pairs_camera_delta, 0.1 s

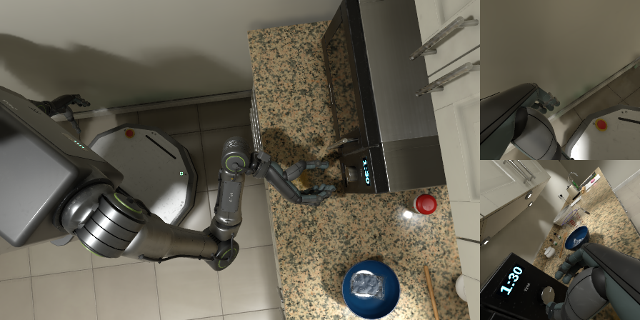R 226 46 1008, 95 -24 22, 23 97 8, 45, tips 18 25 148, 25 87 150, 4 88 149, -15 85 145, -32 86 130. L -674 -184 1629, 29 46 84, -6 88 -47, 114, tips 18 13 147, 25 -124 148, 5 -125 149, -15 -125 145, -33 -123 122. Camera 2098, 0 -8 -100

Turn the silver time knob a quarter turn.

R: position x=-20 y=+1 z=-14 rotation rx=-9.7 ry=+2.0 rz=+0.1 grip=+18 thumb thumb_x=+0 thumb_y=-10 thumb_z=+0 index index_x=+0 index_y=+10 index_z=-1 middle middle_x=+0 middle_y=+11 middle_z=+0 ring ring_x=+0 ring_y=+12 ring_z=-1 little little_x=+0 little_y=+13 little_z=+0 | L: position x=+0 y=+0 z=+0 rotation rx=+0.0 ry=+0.1 rz=+0.0
